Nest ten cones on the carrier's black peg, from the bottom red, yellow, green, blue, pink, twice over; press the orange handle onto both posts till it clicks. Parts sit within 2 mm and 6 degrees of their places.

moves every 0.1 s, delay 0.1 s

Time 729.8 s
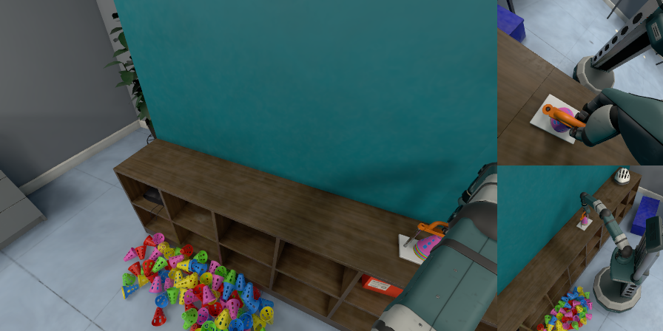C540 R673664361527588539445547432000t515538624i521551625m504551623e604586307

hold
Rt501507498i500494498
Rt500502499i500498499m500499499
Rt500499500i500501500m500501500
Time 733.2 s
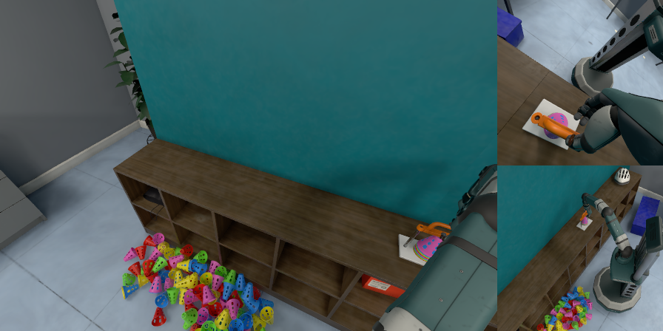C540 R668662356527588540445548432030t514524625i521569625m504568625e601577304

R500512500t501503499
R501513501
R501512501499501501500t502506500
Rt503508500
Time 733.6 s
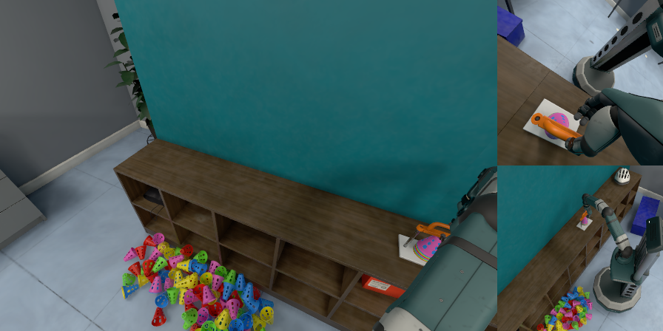C540 R669663356528587540445549432034t513520624i521569625m504568625e601576304

R500510501t504510500
Rt505511499
Rt505512499
Rt505513499
Rt506514499
Rt506515499
R500509501t506515499
R500501501t507516498
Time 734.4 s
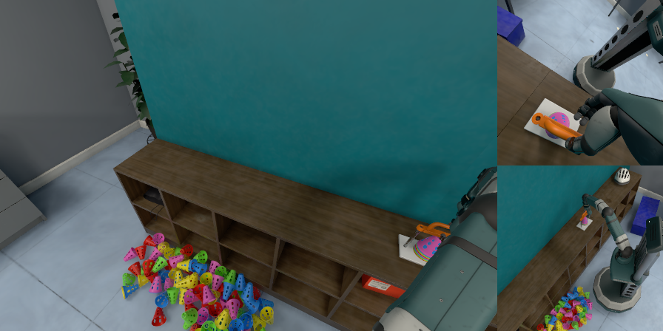C540 R669663356529587541445550433033t513521625i521569625m504568625e601576304

R500490501t507516498
R500479501t506515497
R499469499500500500500t503504498i500505500m500505500
R491465493502500498500t497478501i500516500m500516500
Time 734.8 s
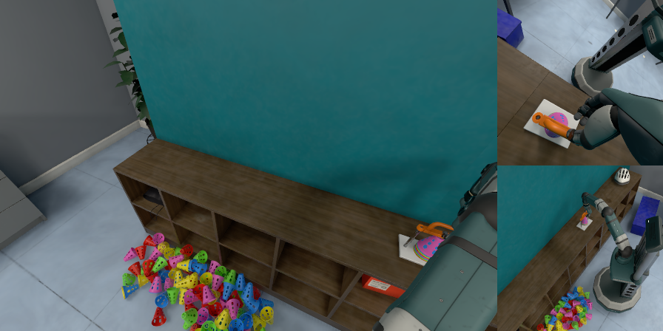C540 R668658356528588539444548432019t519535623i521569625m504568625e600575303

R481466485503500496500t496474502
R473468478504500495500t496478501
R471471476505500494500
R475477480504500495500
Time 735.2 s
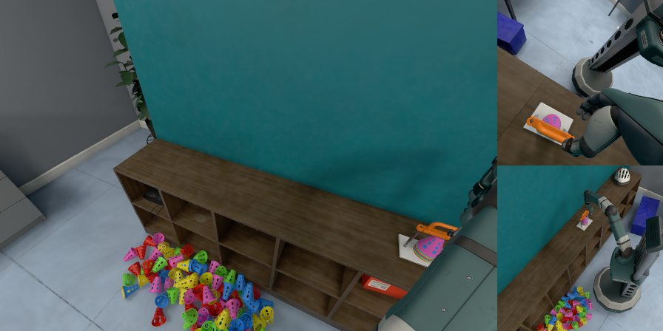C540 R661643351532584543447554435055t516513625i521584625m504584625e590560295

R482484486502500497500
R491492493
hold
R500500500
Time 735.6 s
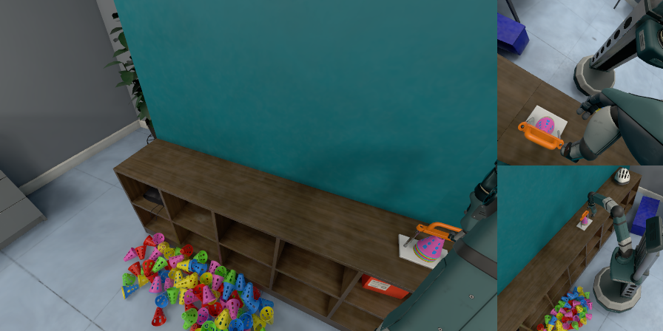C540 R654636345537580547450560437060t515509624i521584625m504584625e580549287

R500501500500500500500
R500500500
hold
hold
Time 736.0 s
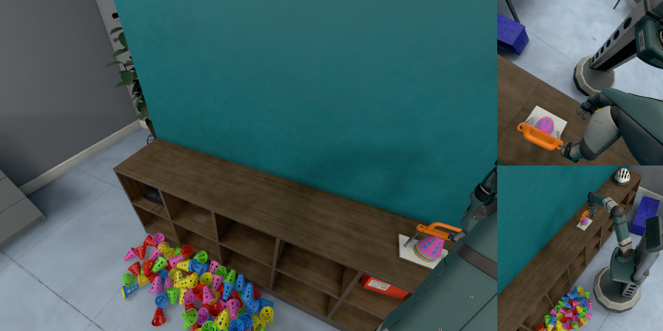C540 R653636344537580547450560437060t515509624i521584625m504584625e580549287

hold
hold
hold
hold
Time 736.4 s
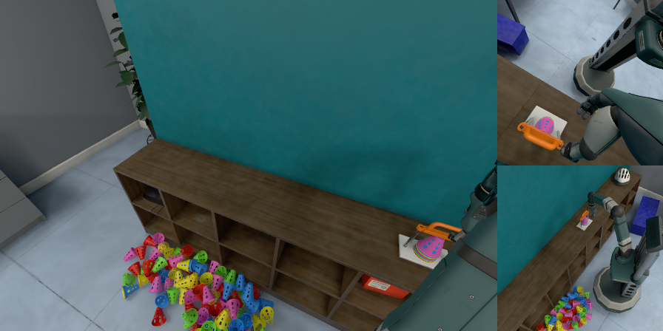C540 R653636344537580547450560437060t515509624i522584625m504584625e580549287

hold
hold
hold
hold
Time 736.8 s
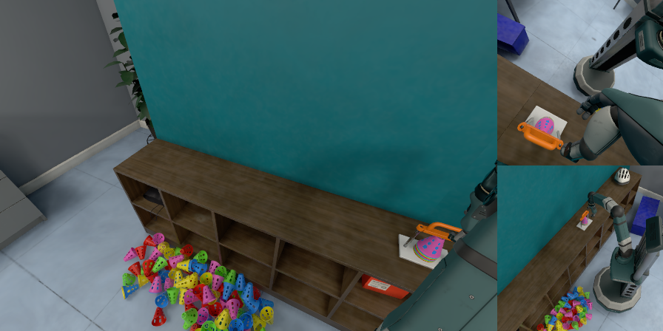C540 R653636344537580547450560437060t515509624i521584625m504584625e580549287

done
